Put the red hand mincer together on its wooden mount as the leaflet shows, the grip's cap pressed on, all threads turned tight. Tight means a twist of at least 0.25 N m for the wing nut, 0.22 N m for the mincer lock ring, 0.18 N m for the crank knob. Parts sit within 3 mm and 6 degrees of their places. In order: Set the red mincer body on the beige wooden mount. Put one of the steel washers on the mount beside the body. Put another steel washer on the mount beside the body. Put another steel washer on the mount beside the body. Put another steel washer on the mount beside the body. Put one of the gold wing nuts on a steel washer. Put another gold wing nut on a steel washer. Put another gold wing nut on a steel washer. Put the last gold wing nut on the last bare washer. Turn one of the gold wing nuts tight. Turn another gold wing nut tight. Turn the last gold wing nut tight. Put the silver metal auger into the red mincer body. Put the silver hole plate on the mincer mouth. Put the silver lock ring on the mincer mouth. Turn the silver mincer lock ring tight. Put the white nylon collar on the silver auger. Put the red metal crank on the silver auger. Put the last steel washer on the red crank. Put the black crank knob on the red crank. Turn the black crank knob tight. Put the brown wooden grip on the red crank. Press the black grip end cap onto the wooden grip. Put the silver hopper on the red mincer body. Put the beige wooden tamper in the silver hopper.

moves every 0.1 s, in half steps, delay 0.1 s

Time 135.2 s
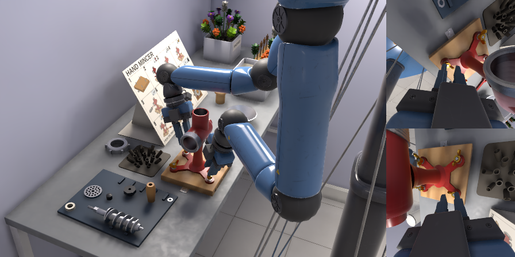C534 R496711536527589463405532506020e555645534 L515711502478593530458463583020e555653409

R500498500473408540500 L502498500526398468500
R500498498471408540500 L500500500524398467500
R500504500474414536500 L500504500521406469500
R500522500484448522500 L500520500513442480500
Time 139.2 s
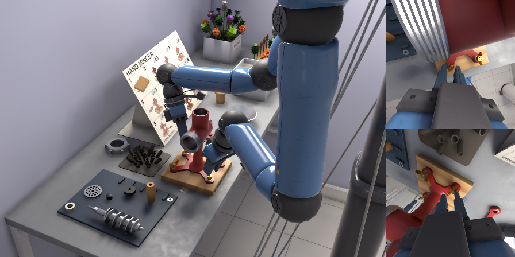C534 R496711536527589463480543588020e555645535 L515711502478593530570494571020e555653409

R500500500471408538500 L500500500524400465500
R500500500471408538500 L500500500524400467500
R500500500471410538500 L500500500524400467500
R500500500471408538500 L500500500524400467500
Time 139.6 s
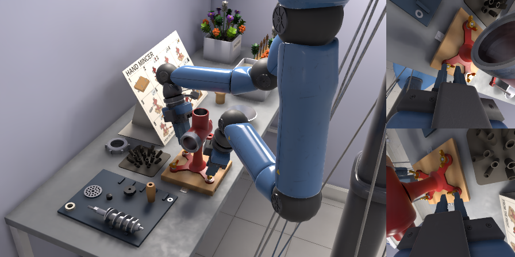C534 R496711536527589463419542541020e555645535 L515711502478593530497468595020e555653409

R500498500473408540500 L500500500524400467500
R500498500473410540500 L500500500524398467500
R502500500471408538500 L500498500524398467500
R502500500471408538500 L502498500524400467500
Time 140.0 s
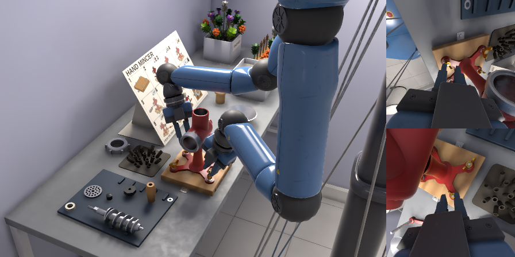C534 R496711536527589463409512461020e555645535 L515711502478593530420465548020e555653409

R500504500474416536500 L500504500523406469500
R500522500484448522500 L500520498515442482500
R500538500497488506500 L500534498503486496500
R500528498513538484500 L500526500492536511500
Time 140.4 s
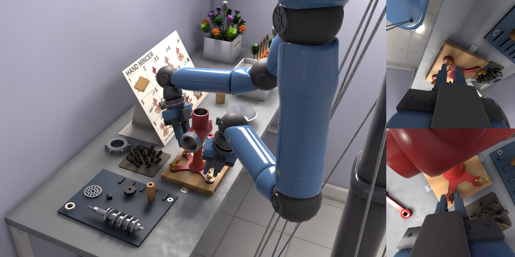C534 R496716536527589463430491429020e554645535 L515715502478593530403475506020e555653409

R500508500524576467500 L500508502482576523500
R500500500529592462500 L502500500479592531500
R500500500529596460500 L502500500479594531500
R502500500529596460500 L502500498477594531500
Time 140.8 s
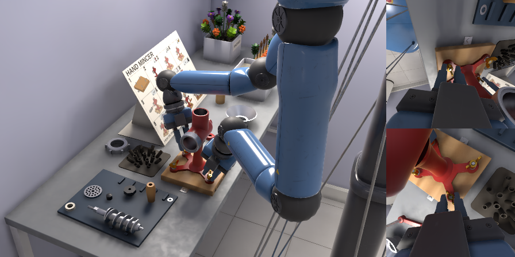C534 R496717536527589463405520477020e554645535 L514716502478593531427463558020e555653409

R502498500529596460500 L502500498477594531500
R500498500529596460500 L502500498477594531500
R498498500529596460500 L502502498477594531500
R498500500531596461500 L500502498477594531500
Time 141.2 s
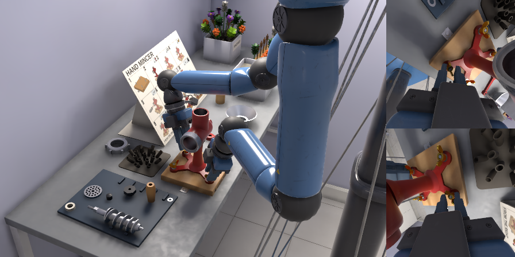C534 R496717536527589462433545558020e554645535 L515716502478593530503469595020e555653409

R498500500531596461500 L498500500479592531500
R496502499529596460500 L498500500479592529500
R496502499529596460500 L498502498477594531500
R498502502529596460500 L498500500477594531500
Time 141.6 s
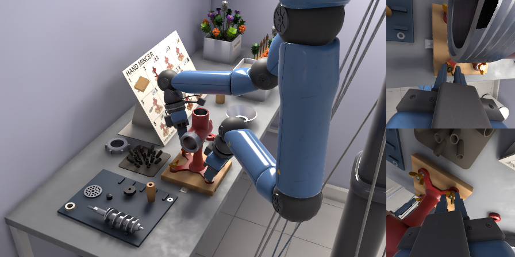C534 R496716535527589463505538593020e554645535 L515716502478593531570493571020e555653409

R498502502529594460500 L498500500477592531500
R500500502529594458500 L498500502479592531500
R500500502529596458500 L500500502479594531500
R502500502531596461500 L500498502479594531500
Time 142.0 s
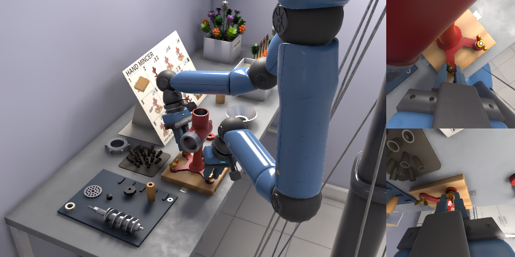C534 R495717535527589463573506568020e553644535 L515717502478593531598520507020e555653409

R502500500528588464500 L502498502479588529500
R502500500516556476500 L502498502487554518500
L504498503497518508500
L504500503
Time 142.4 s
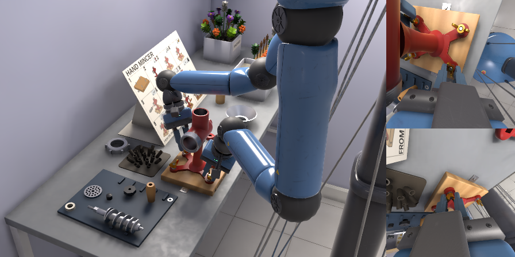C534 R495717536527589463594484530020e554644535 L514716502478593530588533465020e555653409

hold
R502496500500498500500 L502500500500500498500
R502478500497486506500
R502462500492468513500 L502496500500498498500
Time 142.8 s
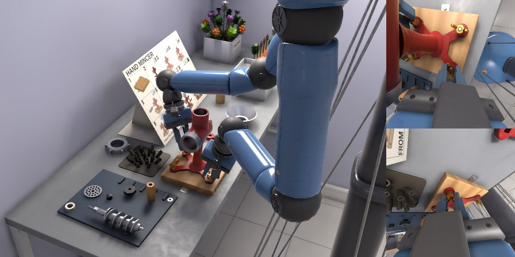C534 R496715536527589463593486534020e554645535 L514717502478593531588532465020e555653409

R502470500482442525500 L502480500503484494500
R502488498474420534500 L502464500508466489500
R500500500472410536500 L502474500515438480500
R498500500473408538500 L500492500521412471500
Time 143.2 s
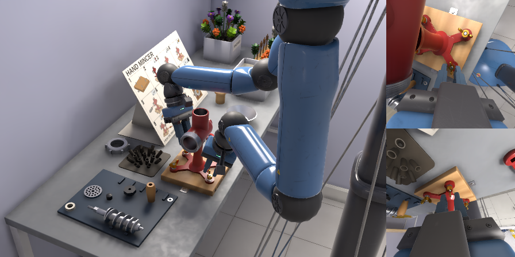C534 R496711536527589463568510573020e555645535 L515712502478593531595528484020e555653409

R498500500473408538500 L498500500524402467500
R500500500471408538500 L498500502524400467500
R500500500471410538500 L500500500524400467500
R502500500471410538500 L502498500524400467500
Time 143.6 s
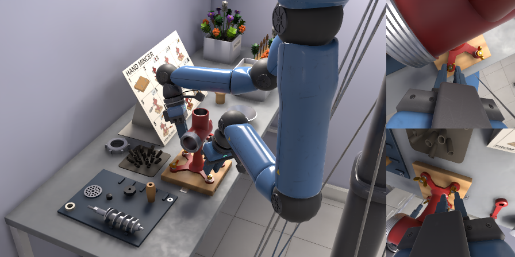C534 R496711536527589463490541591020e555645535 L515712502478593531577497564020e555653409

R502500500471408538500 L502498500524400467500
R500498500473408538500 L500500500524400465500
R498498500473408540500 L500500500524400465500
R500500500471408540500 L500500500524400467500
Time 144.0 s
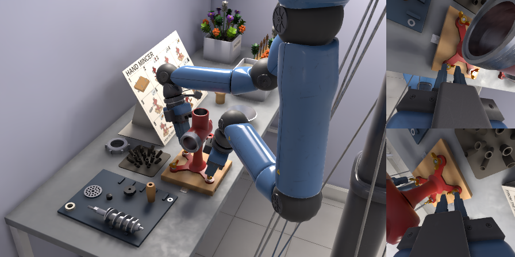C534 R496711536527589463424543549020e555645534 L515711502478593530507470595020e555653409

R500500500471410538500 L500500500524400467500
R500500500471410538500 L500500500524398467500
R500500500473408538500 L500500500524398467500
R500500500473408538500 L500500500524400467500
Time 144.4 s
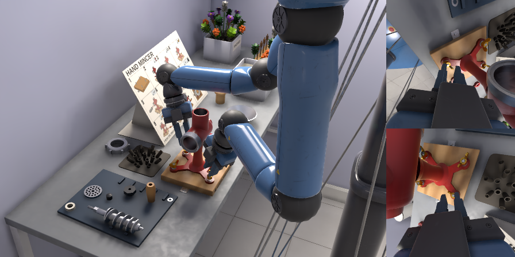C534 R496711536527589462404524487020e555645535 L515711502478593530440463571020e555653409

R500500498471408538500 L500498498524400467500
R500502500474414536500 L500502498523406469500
R502520500484448524500 L502520500515442482500
R502538500497490506500 L502534500503488496500
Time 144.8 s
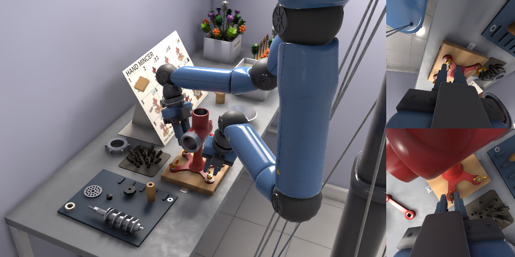C534 R496713536527589463431491428020e555645535 L515713502478593531403475505020e555653409

R500528500511538484500 L500526500490538511500
R498508500524576467500 L500508500482574523500
R500500500529592462500 L500500500479590531500
R502500498529596460500 L500500500479594531500
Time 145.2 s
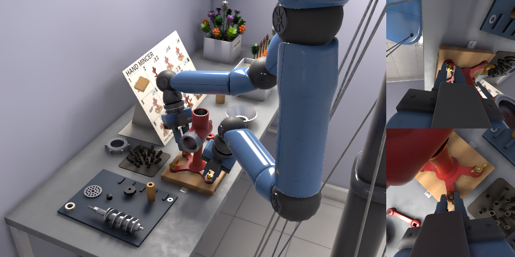C534 R496717536527589463407515468020e554645535 L514717502478593530421465550020e554653409

R502500500529596460500 L502500498479594529500
R502500500529596458500 L504500499477594531500
R500498500529596460500 L502502498477594531500
R498498500531596461500 L502502500477594531500
